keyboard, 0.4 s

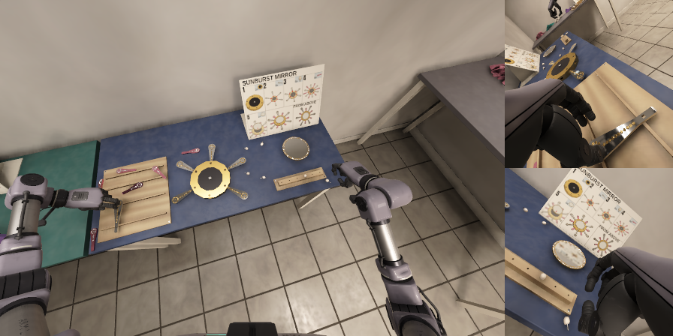R 351 652 250, -3 99 13, -25 -14 96, 4, tips 15 33 108, 22 60 110, 5 43 74, -11 40 66, -27 38 60. L -607 715 139, 0 100 0, -98 0 -20, 38, tips 15 -20 124, 23 -73 126, 5 -73 126, -11 -40 66, -27 -38 59. Base. Head 0 66. Camera 786, 0 91 41, 100 0 0

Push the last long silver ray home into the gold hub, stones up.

R> x1 L> d2 f38 s12
